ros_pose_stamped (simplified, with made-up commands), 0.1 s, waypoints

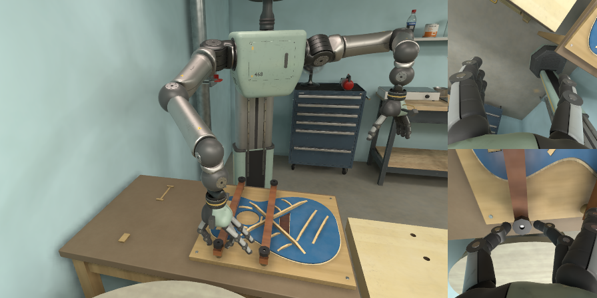R 606 -316 76, 0 0 -100, 42 91 0, 39, tips 0 -29 145, 23 100 131, 0 27 147, -23 100 131. L 371 414 276, -1 1 -100, 0 -100 -1, 126, tips 0 76 145, 23 -74 147, 0 -74 147, -23 -74 147. Base. Camera 1226 -391 670, -90 15 -41, 17 98 -3
right_pose: {position: {x: 0.6059, y: -0.3164, z: 0.0761}, orientation: {x: -0.216, y: -0.976, z: -0.001, w: 0.001}}
right_gripper: {position: 0.0387}
right_thumb: {thumb_x: 0.0000, thumb_y: -0.0292, thumb_z: 0.1450}
right_index: {index_x: 0.0230, index_y: 0.1002, index_z: 0.1312}
right_middle: {middle_x: 0.0000, middle_y: 0.0272, middle_z: 0.1466}
right_ring: {ring_x: -0.0230, ring_y: 0.1002, ring_z: 0.1309}
left_pose: {position: {x: 0.3709, y: 0.4144, z: 0.2757}, orientation: {x: -1.000, y: 0.000, z: 0.004, w: 0.003}}
left_gripper: {position: 0.1261}
left_thumb: {thumb_x: 0.0000, thumb_y: 0.0757, thumb_z: 0.1449}
left_index: {index_x: 0.0230, index_y: -0.0741, index_z: 0.1465}
left_middle: {middle_x: 0.0000, middle_y: -0.0741, middle_z: 0.1465}
left_ring: {ring_x: -0.0230, ring_y: -0.0741, ring_z: 0.1465}
base: {forward: 0.0000, left: 0.0000, turn_left: 0.000}

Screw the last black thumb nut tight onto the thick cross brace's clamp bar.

right_pose: {position: {x: 0.6062, y: -0.3161, z: 0.0762}, orientation: {x: 0.013, y: -1.000, z: 0.000, w: 0.001}}
right_gripper: {position: 0.0393}
right_thumb: {thumb_x: 0.0000, thumb_y: -0.0293, thumb_z: 0.1449}
right_index: {index_x: 0.0230, index_y: 0.1021, index_z: 0.1293}
right_middle: {middle_x: 0.0000, middle_y: 0.0270, middle_z: 0.1465}
right_ring: {ring_x: -0.0230, ring_y: 0.1024, ring_z: 0.1294}
left_pose: {position: {x: 0.3705, y: 0.4145, z: 0.2758}, orientation: {x: -1.000, y: 0.000, z: 0.001, w: 0.001}}
base: {forward: -0.0001, left: -0.0002, turn_left: -0.001}
